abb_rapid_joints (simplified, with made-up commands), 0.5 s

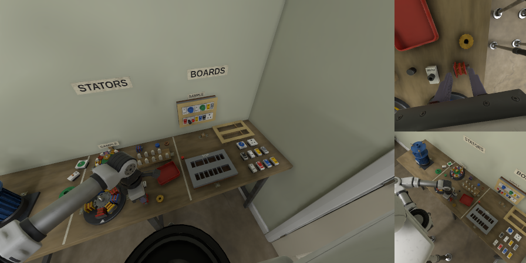R joints -88 92 100 136 95 82 31, 550 115 56, -1 0 -100, -98 -18 0, 34. Torso joints 627. Base. Camera 249 -26 644, 69 -23 -68, -32 -95 0
MoveAbsJ [-87.7,92.3,99.8,136.0,95.3,81.8,31.0], v10, fine, tool0;
g_MoveTo 34.2;
Set_torso [626.6];
Set_base [0.0,0.0,0.0];

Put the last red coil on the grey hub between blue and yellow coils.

MoveAbsJ [-87.3,91.2,102.6,135.5,98.1,80.5,30.8], v40, fine, tool0;
